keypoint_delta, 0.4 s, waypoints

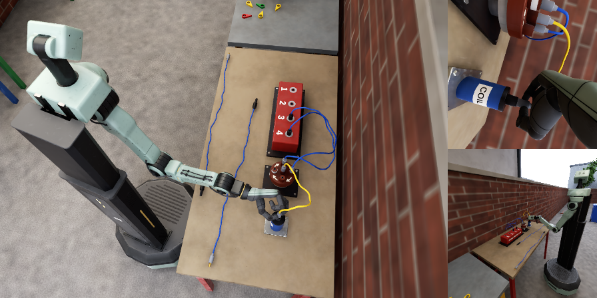R 150 1335 411, 48 36 -80, 87 -12 47, 1, tips 20 43 126, 24 72 130, 8 54 76, -14 52 67. Base. Camera 2345, -5 88 48, 100 6 0

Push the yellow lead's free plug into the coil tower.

R503497501503500502495502498t508528482i508468479m500499500r500500500 B500500500
